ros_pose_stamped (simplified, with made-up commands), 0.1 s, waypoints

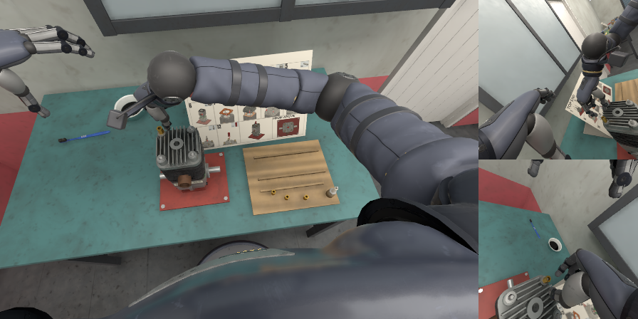R 480 76 285, 1 0 -100, 86 51 1, 12, tips 15 27 124, 15 66 126, 7 43 74, -10 41 65, -22 39 60. L 500 203 423, 21 -37 -91, -45 78 -42, 96, tips 15 23 117, 21 -116 117, 4 -117 119, -12 -118 115, -28 -114 94. Base. Head -16 63. Camera 111 -16 732, 43 -12 -89, -27 -96 0
right_pose: {position: {x: 0.4804, y: 0.0756, z: 0.2850}, orientation: {x: 0.493, y: 0.870, z: 0.002, w: 0.002}}
right_gripper: {position: 0.0121}
right_thumb: {thumb_x: 0.0146, thumb_y: 0.0275, thumb_z: 0.1244}
right_index: {index_x: 0.0150, index_y: 0.0660, index_z: 0.1258}
right_middle: {middle_x: 0.0065, middle_y: 0.0432, middle_z: 0.0740}
right_ring: {ring_x: -0.0098, ring_y: 0.0407, ring_z: 0.0655}
right_little: {little_x: -0.0216, little_y: 0.0391, little_z: 0.0596}
left_pose: {position: {x: 0.4998, y: 0.2027, z: 0.4228}, orientation: {x: -0.253, y: 0.943, z: -0.209, w: 0.055}}
left_gripper: {position: 0.0960}
left_thumb: {thumb_x: 0.0152, thumb_y: 0.0233, thumb_z: 0.1170}
left_index: {index_x: 0.0209, index_y: -0.1162, index_z: 0.1175}
left_middle: {middle_x: 0.0040, middle_y: -0.1173, middle_z: 0.1186}
left_ring: {ring_x: -0.0120, ring_y: -0.1177, ring_z: 0.1146}
left_little: {little_x: -0.0280, little_y: -0.1144, little_z: 0.0945}
base: {forward: 0.0000, left: 0.0000, turn_left: 0.000}
head: {pan: -0.277, tilt: 1.102}

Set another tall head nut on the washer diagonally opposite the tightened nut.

right_pose: {position: {x: 0.4859, y: -0.0235, z: 0.3063}, orientation: {x: 0.409, y: 0.913, z: 0.002, w: 0.001}}
right_gripper: {position: 0.0128}
right_thumb: {thumb_x: 0.0145, thumb_y: 0.0277, thumb_z: 0.1248}
right_index: {index_x: 0.0148, index_y: 0.0657, index_z: 0.1257}
right_middle: {middle_x: 0.0062, middle_y: 0.0439, middle_z: 0.0736}
right_ring: {ring_x: -0.0099, ring_y: 0.0407, ring_z: 0.0654}
right_little: {little_x: -0.0211, little_y: 0.0392, little_z: 0.0590}
left_pose: {position: {x: 0.5001, y: 0.2014, z: 0.4234}, orientation: {x: -0.249, y: 0.944, z: -0.208, w: 0.055}}
left_thumb: {thumb_x: 0.0157, thumb_y: 0.0232, thumb_z: 0.1169}
left_middle: {middle_x: 0.0040, middle_y: -0.1182, middle_z: 0.1190}
left_little: {little_x: -0.0286, little_y: -0.1148, little_z: 0.0945}
base: {forward: 0.0001, left: 0.0000, turn_left: -0.001}
head: {pan: -0.294, tilt: 1.102}
